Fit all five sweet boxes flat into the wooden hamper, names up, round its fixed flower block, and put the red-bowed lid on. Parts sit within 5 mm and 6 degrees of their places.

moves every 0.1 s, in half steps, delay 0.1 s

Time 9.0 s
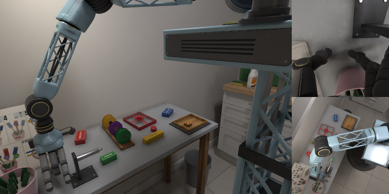C520 R404626397501600500551500414043t500465676i530624658m500532678r470624658e460461430

Rt500499500m500501500
hold
hold
R500478500t500496500m500503500
R500456500t500494500m500506500
R500438500m500505500
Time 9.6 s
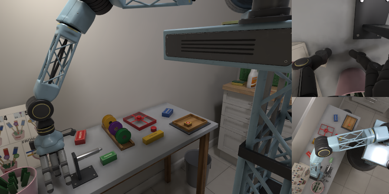C520 R404624398500600500551500414048t500463676i530624657m500535678r470624657e460457430

R502440499
R500458500
hold
hold
hold
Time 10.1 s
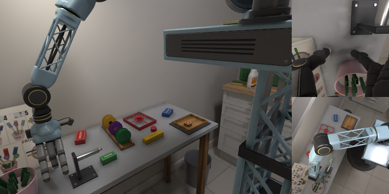C520 R404614398500600500551500414056t500459676i530625657m500538678r470625657e461450431

R498482501500494500500m500499500
R495464503498486501500t500501500
R491456505498476501500
R491460508500468500500
R486466508502464499500
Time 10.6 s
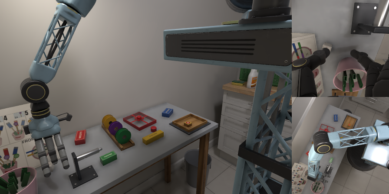C520 R403607398500600500562500421055t500460676i530625657m500538678r470625657e464446435

R485472506500462500500
R486476508500460500500
R487480510500460500500
R485484506500460500500
R486488508500462500500
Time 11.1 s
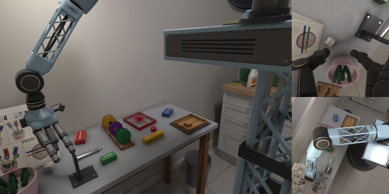C520 R399600400500600500585500448054t500460676i530625657m500538678r470625657e466446440

R486490508500462500500
R484492509500460500500e508514521
R486496508500460500500e505520520
R486498508500462500500e503522517
R486502508500462500500
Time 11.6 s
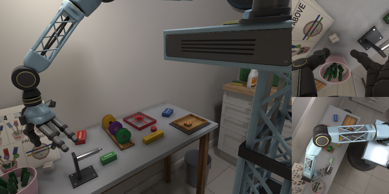C520 R395598402500600500598500482054t500460676i530625657m500538678r470625657e467450445

R486510508500460500500
R484516509501460502500
R486526508501462502500
R488542507500464500500
R488554507500468500500
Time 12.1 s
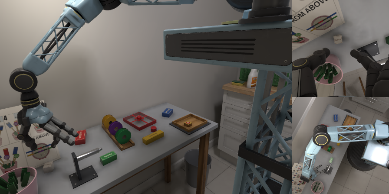C520 R391602404500600500599500517054t500460676i530625657m500538678r470625657e467459447

R493558504500480500500
R498548501501490502500
R500526500
R500508500
hold
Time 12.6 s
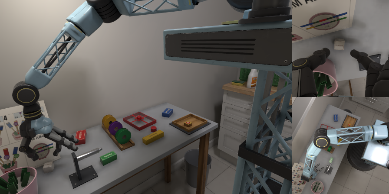C520 R390614405500600500595500530054t500460676i530625657m500538678r470625657e465467445

hold
R499520498498502501500t500503500m500496500
R499542498t500504500m500495500
R502554499500502500500t500504500e496550493
R502548499500502500500t500502500m500496499e498540492
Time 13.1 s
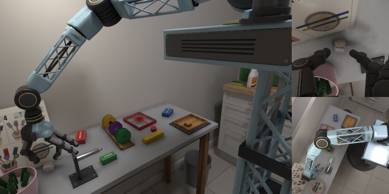C520 R389621405500600500596500529047t500463676i530625657m500534678r470625657e465473444

R502536499t500507499i500495504m500489498r500495504e498530492
R500522500t500502500i500501500m500499500r500501500e500516496
Rt500504499i500499501m500496499r500499501e499510498
R500502500t500499501i500503498m500505501r500502498
Rr500501499
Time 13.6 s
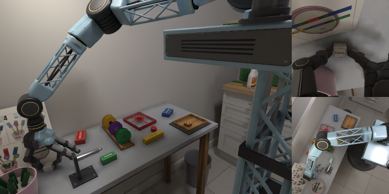C520 R389626405500600500596500529038t500467675i530624658m500528677r470623658e465478443

hold
Rt500501500m500499500
Rt500505500m500494500
Rt500509500m500491500
Rt500507500m500496500
Rt500505500m500495500
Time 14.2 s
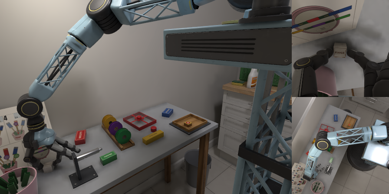C520 R389626405500600500596500529032t500470676i530625657m500526678r470624657e465478443

Rt500502499i500499501m500496499r500500501
Rt500504498i500496503m500491497r500495504
Rt500507498i500492507m500487496r500493506
Rt500507498i500493506m500488496r500492506
Rt500508498i500492506r500492506
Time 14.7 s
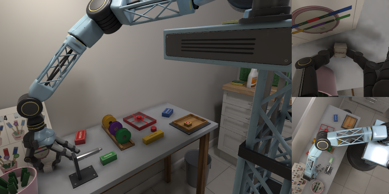C520 R389626405500600500596500529029t500472676i530620661m500524678r470619661e465478443

Ri500492506r500492506
Ri500492506r500492505
Ri500492505r500492505
R501496502r500492505
R503478501r500492505
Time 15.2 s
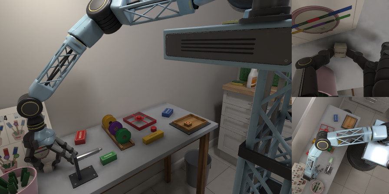C520 R389626405500600500596500529029t500472676i530607670m500524678r470607670e465478443

R504456502500502500500i500494503r500492504
R516432507500512500500i500493504r500492504
R531420514500522500500
R544424520500530500500i500495502r500496502
R552438525499536498500e524424533
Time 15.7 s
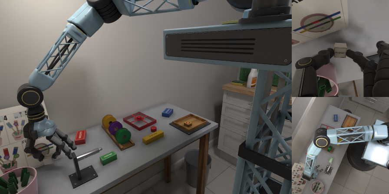C520 R394612407499600500598501518029t500472676i530599675m500524678r470596676e467459448

R556452528499538498500e526434533
R557462530499540498500i500498501
R556468528499540498500
R557474527499538498500
R556478528499538498500
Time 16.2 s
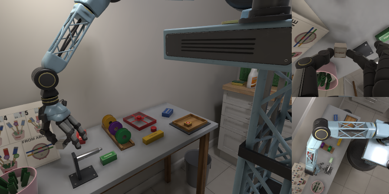C520 R408601414499600500599501483029t500472676i530595676m500524678r470595676e474443454

R556480528499538498500
R556482528499538498500
R557482527500538500500
R556484528502540499500
R556486528501540497500
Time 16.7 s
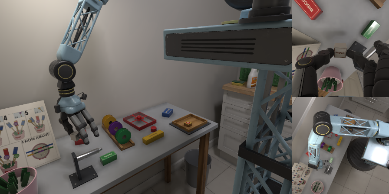C520 R423596421498600500587501450029t500472676i530595676m500524678r470595676e478429454

R556490528499538498500
R556490528499538498500e517466502
R557490527500538500500e517464497
R557492527500538500500e514466492
R556492528499538498500e511464487
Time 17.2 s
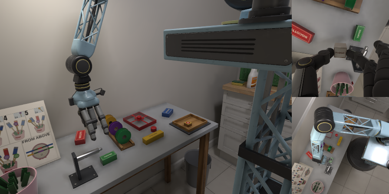C520 R438593428499600500564501423029t500472676i530595676m500524678r470595676e482419453

R556494528501540497500e508468486
R555494526501538497500e504474484
R556496525500538500500e504472479
R556496528500538500500e502472476
R557496527499538498500e498476473
